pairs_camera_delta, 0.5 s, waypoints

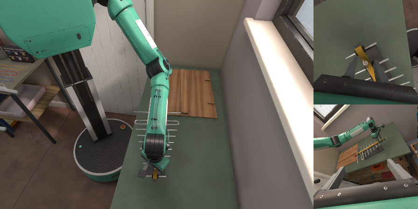R -478 17 560, 87 21 45, -8 95 -29, 110. L -7 280 776, 0 66 75, -77 -48 42, 41. Base. Camera 908, 1 -65 -76

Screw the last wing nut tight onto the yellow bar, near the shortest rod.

R: position x=+0 y=+0 z=+0 rotation rx=-0.1 ry=+0.0 rz=+0.0 | L: position x=+0 y=+0 z=+0 grip=-40 | base forward=+0 left=+0 turn_left=+0.0
